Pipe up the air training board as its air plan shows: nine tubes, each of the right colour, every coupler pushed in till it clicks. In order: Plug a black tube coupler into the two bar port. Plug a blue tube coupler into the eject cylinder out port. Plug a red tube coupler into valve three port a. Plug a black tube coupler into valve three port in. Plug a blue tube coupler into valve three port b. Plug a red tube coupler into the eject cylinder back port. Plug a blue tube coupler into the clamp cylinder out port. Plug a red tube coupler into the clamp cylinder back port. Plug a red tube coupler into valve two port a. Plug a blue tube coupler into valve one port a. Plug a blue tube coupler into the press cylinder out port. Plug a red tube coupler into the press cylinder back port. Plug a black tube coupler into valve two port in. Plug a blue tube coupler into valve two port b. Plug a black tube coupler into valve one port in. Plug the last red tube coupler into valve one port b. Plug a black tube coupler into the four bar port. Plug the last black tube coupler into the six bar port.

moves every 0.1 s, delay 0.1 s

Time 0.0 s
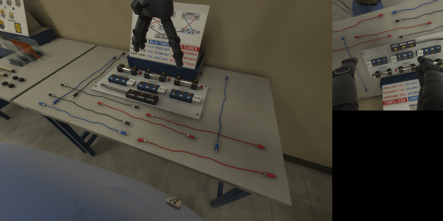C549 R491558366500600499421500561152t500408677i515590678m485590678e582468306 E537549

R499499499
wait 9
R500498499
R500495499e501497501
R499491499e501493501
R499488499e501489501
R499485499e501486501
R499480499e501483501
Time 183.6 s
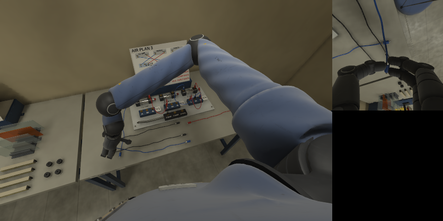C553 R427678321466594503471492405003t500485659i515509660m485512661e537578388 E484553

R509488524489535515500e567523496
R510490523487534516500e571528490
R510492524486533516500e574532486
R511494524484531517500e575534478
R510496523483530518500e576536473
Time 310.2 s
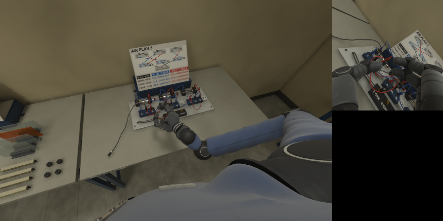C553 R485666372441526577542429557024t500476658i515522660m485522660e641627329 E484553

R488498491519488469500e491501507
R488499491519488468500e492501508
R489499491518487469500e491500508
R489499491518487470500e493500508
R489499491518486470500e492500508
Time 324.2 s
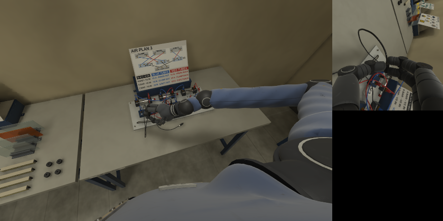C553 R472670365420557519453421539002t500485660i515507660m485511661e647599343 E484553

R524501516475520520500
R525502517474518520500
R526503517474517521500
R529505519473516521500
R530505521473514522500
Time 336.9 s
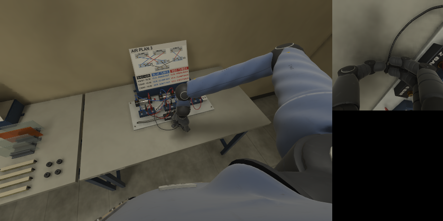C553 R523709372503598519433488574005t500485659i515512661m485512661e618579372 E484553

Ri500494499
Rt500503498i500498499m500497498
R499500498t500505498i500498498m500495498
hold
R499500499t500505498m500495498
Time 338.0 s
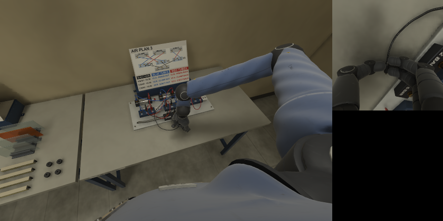C553 R523709372503598519433488574003t500484659i515509660m485511661e618579372 E484553

Rt500508496i500495497m500492496
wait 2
R499489499t500509495i500494497m500491495
R499477499
R500465500502503504500t500510495i500493497m500490495
R501459501505508508500e532478487
R501461501508513515500t500511494i500493496e545477476
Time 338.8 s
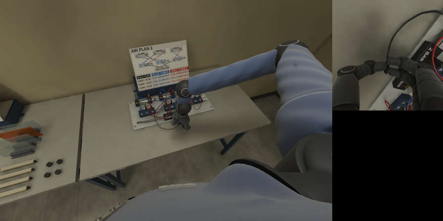C553 R524701372501598520435485575003t500484659i515508660m485511661e622575371 E484553

R501466501509517520500t500512493i500492495m500488494e560486462
R502471502508517523500
R502475503507516524500
R502479504507515524500t500513492i500491495m500487493
R501481504506515524500
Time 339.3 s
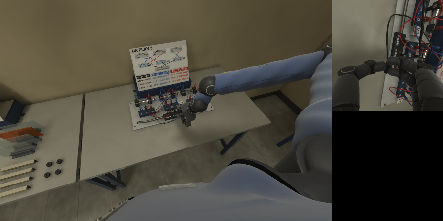C553 R523684374477590537469457585003t500485659i515508660m485511661e649569352 E484553

R502481506504514525500t500514491i500490494m500486492
R502482508503513527500
R503484510503512530500t500515491i500489494
R504485513502512532500
R505488519501512534500
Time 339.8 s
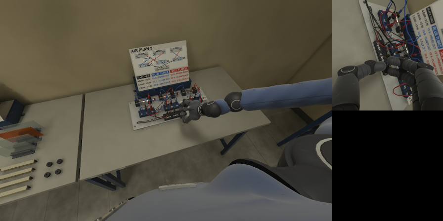C553 R523674379451571551516449585002t500485659i515508660m485511661e670571325 E484553

R505493523500511536500e507506486
R505501526499508536500
R504509527498506534500
R504520524498504531500
R503527518498503525500
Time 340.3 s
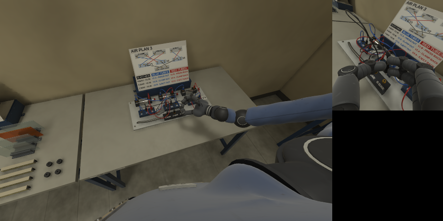C553 R525671392428535560556477580002t500485659i515508660m485511661e672576320 E484553

R502530510499502515500
R501529504500501507500
R500523500
R499515499e492511506
R499507499
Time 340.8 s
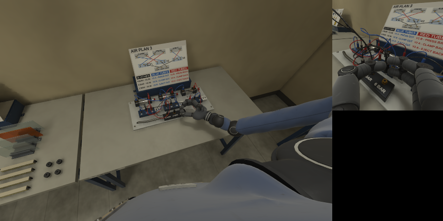C553 R526686398423517561561494579002t500485659i515508661m485511661e665591324 E484553

hold
hold
hold
hold
hold
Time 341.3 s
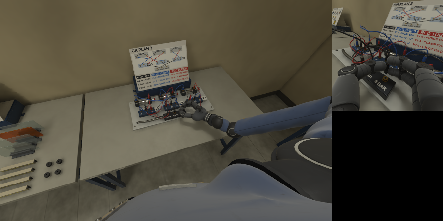C553 R526688398423517561561494579002t500485659i515508661m485511661e664592326 E484553

hold
hold
hold
hold
hold
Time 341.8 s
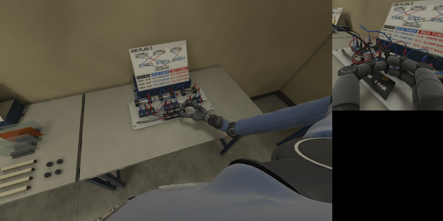C553 R526688398423517561562494579002t500485659i515508661m485511662e664592326 E484553

hold
hold
hold
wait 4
R499500499500500501500
R499502499
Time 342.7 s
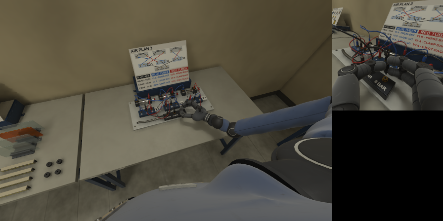C553 R526688398423517561562494579002t500485660i515508661m485511662e664592326 E484553

R499504500501500502500
R499505500501500503500
R499505499
R499504499500501502500
R499504499
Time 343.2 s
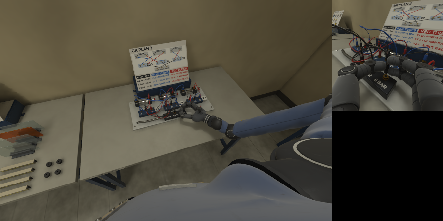C553 R526691398422514562562496579002t500485660i515508661m485511662e662595326 E484553

R499504499
R500503499
R500504499
R499504499
R499505498
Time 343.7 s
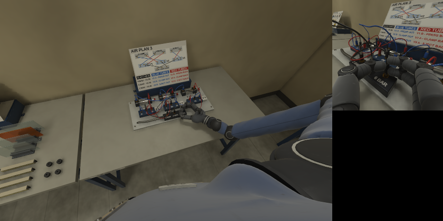C553 R526693399423513562562497578002t500485660i515508661m485511661e661598327 E484553

R500506498
R500508498
R500508498
R500508498
hold
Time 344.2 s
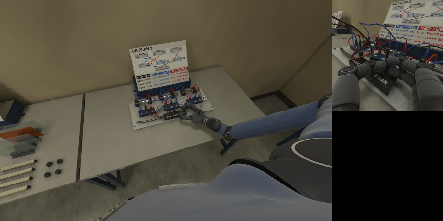C553 R526695399423513562562497578002t500485660i515508661m485511661e660599328 E484553

R500498499
hold
R499499499
hold
hold
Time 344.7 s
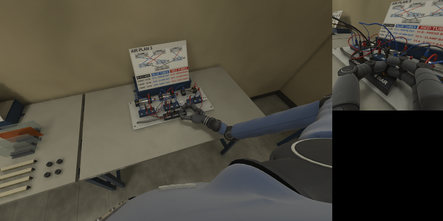C553 R526695398423513562562497578002t500485660i515508661m485511661e660599327 E484553

hold
Rt500514491i500491494m500487493
Rt500505496i500500497m500497496
Rt500494500i500511499m500508498
Rt500491499i500514500m500512499
Rt500490500i500513501m500512500
Rt500495499i500507500m500506500
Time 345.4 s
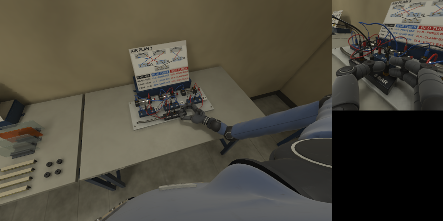C553 R526695398423513562562497578013t500481659i515516660m485517660e660599327 E484553

Rt500499500i500502500m500502500
hold
hold
hold
R504498495
R512496488
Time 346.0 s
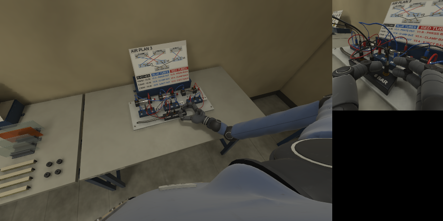C553 R526695398423513562562497578024t500476659i515523660m485523660e660599327 E484553

R521493481
R529489475
R535487470
R541484466501499500500e523472476
R536474468500500500500e524465475
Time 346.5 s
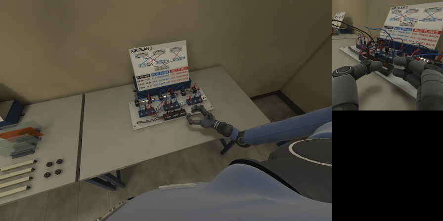C553 R541690386423514562562496578024t500476659i515523660m485523660e669591318 E484553

R524458475498502501500e524459473
R510454472495507500500
R498463461492514499500
R491477452491518498500
R490489452494517496500
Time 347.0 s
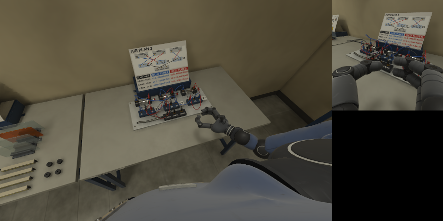C553 R550672368434521572574502568024t500476659i515522660m485523660e680573304 E484553

R491499457496514495500
R493505464498510495500
R494507472499506497500e488531507
R495507480500504499500
R496506487
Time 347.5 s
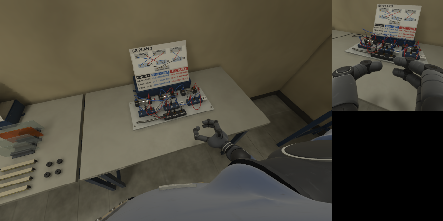C553 R547672349450531581585500552024t500476659i515522660m485523660e676587306 E484553

hold
hold
hold
hold
hold
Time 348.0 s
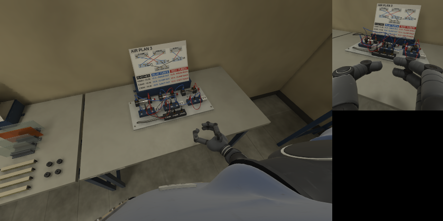C553 R546674347451531582586500551024t500476659i515522660m485523660e675591307 E484553

hold
hold
hold
hold
hold
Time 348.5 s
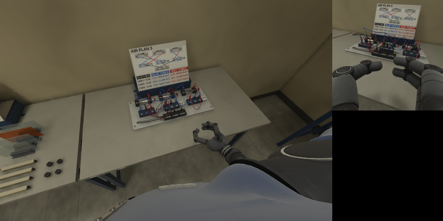C553 R546674347451531582586500551024t500476659i515522660m485523660e674591307 E484553

done
